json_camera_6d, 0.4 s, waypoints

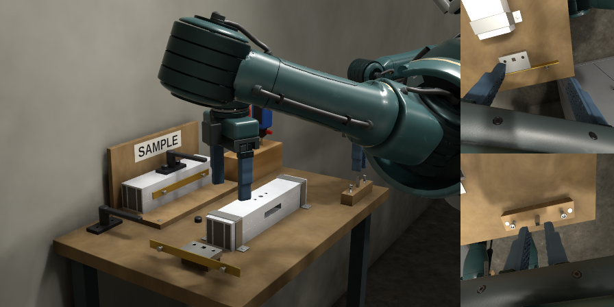R 296 24 1348, 0 96 28, 56 -23 79, 20. L 1 53 993, 1 96 29, 48 25 -84, 82. Base. Camera 497, 0 -96 -29
{"right": {"position": [0.296, 0.024, 1.348], "rotation": [-0.827, -0.161, 0.538, 0.562, -0.234, 0.793], "gripper": 0.020}, "left": {"position": [0.001, 0.053, 0.993], "rotation": [0.876, -0.147, 0.459, 0.482, 0.246, -0.841], "gripper": 0.082}, "base": [0.000, 0.000, 0.000]}

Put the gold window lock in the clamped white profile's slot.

{"right": {"position": [0.297, 0.028, 1.350], "rotation": [-0.827, -0.161, 0.539, 0.563, -0.236, 0.792], "gripper": 0.020}, "left": {"position": [-0.055, 0.141, 1.030], "rotation": [0.573, -0.240, 0.784, 0.819, 0.153, -0.552], "gripper": 0.082}, "base": [0.000, 0.000, 0.000]}
